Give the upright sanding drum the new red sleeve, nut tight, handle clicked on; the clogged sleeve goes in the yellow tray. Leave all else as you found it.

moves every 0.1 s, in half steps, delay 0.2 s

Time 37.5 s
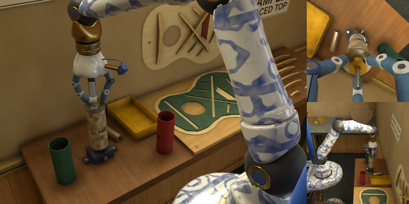C537 R464622416500600500417500444037t500473646i523513646m477513646e531535377

R500498500502610500500i501500500
R500498500500612500500
R502500502500610500500
R502500502500610500500
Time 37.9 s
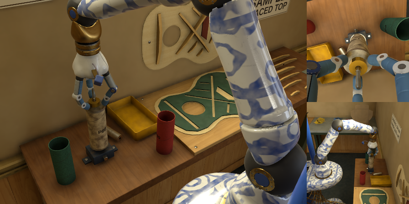C537 R464622416500600500403500524040t500473646i524514647m475514647e529535374

R500500500500612500500
R500500498500612500500
R500500500500612500500
R500498500500610500500
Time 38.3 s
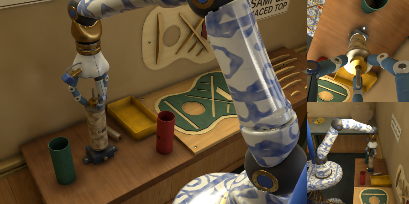C537 R464622416500600500453500588040t500473646i524514646m476514647e527535371

R500500500500612500500
R500500500500612498500
R500500500500612498500
R500498500502610500500
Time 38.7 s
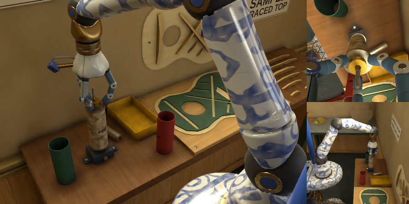C537 R464622416500600500534500594040t500473646i524514646m476514647e525535368

R500498500502610500500
R502500500500610500500
R500500500500610500500
R500500500500610500500
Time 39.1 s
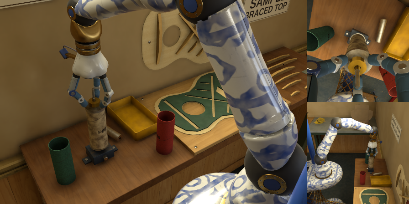C537 R464622416500600500593500537040t500473646i524514646m476514647e522535365

R500500500500602498500
R500500500500564498500
R500498500502524500500
hold
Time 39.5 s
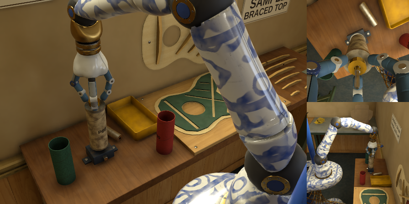C537 R464622416500600500591500459040t500473646i524514646m476514647e519536362

hold
R500500500500498500500t500502501i498499501m503498500
R500500500500496500500t500507501i493496501m508496500
Rt500509500i492496500
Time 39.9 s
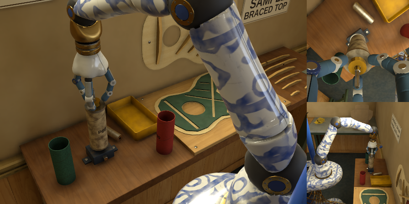C537 R464622416500600501586500449040t500473646i524514646m476514647e519536361

R502500500498490500500t500505498i494497497m507496497
R500500500498454500500t500508496i489494494m512493494
R500500500500414500500t500510496i488493494m514492493
R500498500500394500500t500510496
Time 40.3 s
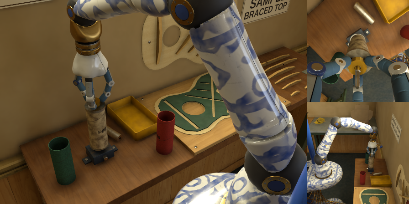C537 R464622416500600500588500453028t500478647i519511647m481511647e520536362

R500498500500390500500t500511495i487492493m516492492
R502498500500390500500t500513494i485491492m517491491
R502498498500388500500i484490492m518491491
R502498500498390500500
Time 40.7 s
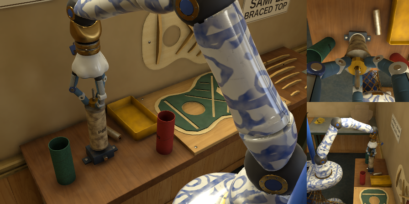C537 R464622416500600500597500522026t500479646i518510646m482510646e522535364

R502498500498388500500
R502498498500390502500
R502498498500390502500
R502498500498388500500
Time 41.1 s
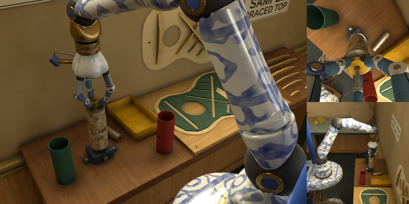C537 R464622416500600500548500588025t500479646i518510646m483510646e524535367

R502498500498390500500
R502498500500390500500
R502498500500388500500
R502498500500390500500
